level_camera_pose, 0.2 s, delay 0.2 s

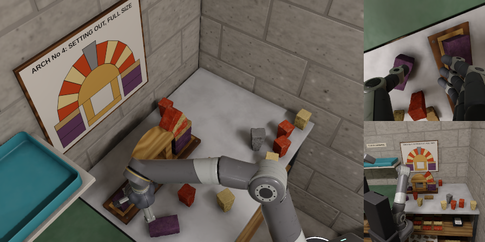R -156 1263 622, -6 100 5, -49 -8 87, 70, tips 0 -48 176, 30 45 178, 0 46 178, -30 46 178. Base. Camera 1376, 0 77 64, 100 1 0
R461816406494600505451492587070t500500500i500500500m500500500r500500500 B500500500

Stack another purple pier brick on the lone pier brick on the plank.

R477820398499600501475499597070
